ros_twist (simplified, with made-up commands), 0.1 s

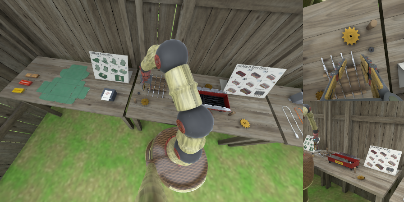R 602 117 114, 0 -1 -100, 53 85 -1, 50. Base. Camera 42 181 922, 46 -9 -88, -18 -98 0

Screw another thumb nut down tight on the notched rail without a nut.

twist: {linear: {x: 0.127, y: 0.192, z: -0.027}, angular: {x: 0.00, y: 0.02, z: 1.12}}
gripper: {position: 0.050}
cmd_vel: {linear: {x: 0.000, y: 0.000}, angular: {z: 0.00}}
